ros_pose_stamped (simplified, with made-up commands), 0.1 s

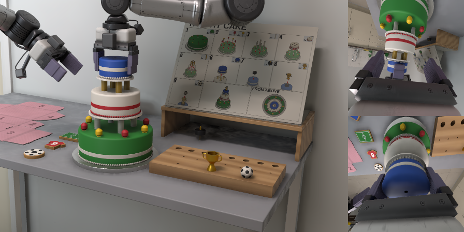R 10 19 253, 0 0 -100, -60 -80 0, 86. L 95 138 231, -38 -67 -64, 87 -49 0, 94. Base. Camera -1219 235 465, 92 -29 -26, -29 -96 4
right_pose: {position: {x: 0.0097, y: 0.0194, z: 0.2533}, orientation: {x: -0.949, y: 0.315, z: -0.002, w: 0.000}}
right_gripper: {position: 0.0857}
left_pose: {position: {x: 0.0950, y: 0.1376, z: 0.2311}, orientation: {x: 0.782, y: 0.455, z: -0.366, w: 0.216}}
left_gripper: {position: 0.0940}
base: {forward: 0.0000, left: 0.0000, turn_left: 0.000}

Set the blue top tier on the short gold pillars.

right_pose: {position: {x: 0.0097, y: 0.0197, z: 0.2532}, orientation: {x: -0.949, y: 0.315, z: -0.002, w: 0.001}}
right_gripper: {position: 0.0940}
left_pose: {position: {x: 0.0950, y: 0.1377, z: 0.2311}, orientation: {x: 0.782, y: 0.455, z: -0.366, w: 0.216}}
base: {forward: -0.0001, left: -0.0001, turn_left: 0.000}
